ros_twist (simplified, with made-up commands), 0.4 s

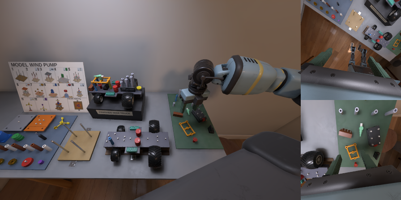R 448 -325 126, 0 0 -100, -11 -99 0, 58. L 367 225 464, 0 0 -100, 0 -100 0, 110. Base. Head -20 45. Camera 189 -28 536, 67 -24 -71, -34 -94 0

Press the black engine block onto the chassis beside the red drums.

right_twist: {linear: {x: 0.011, y: -0.211, z: -0.079}, angular: {x: -0.01, y: -0.01, z: 0.13}}
right_gripper: {position: 0.058}
left_twist: {linear: {x: 0.000, y: 0.000, z: 0.000}, angular: {x: 0.00, y: 0.00, z: 0.00}}
left_gripper: {position: 0.110}
cmd_vel: {linear: {x: 0.000, y: 0.000}, angular: {z: 0.000}}
head: {pan: 0.00, tilt: 0.00}
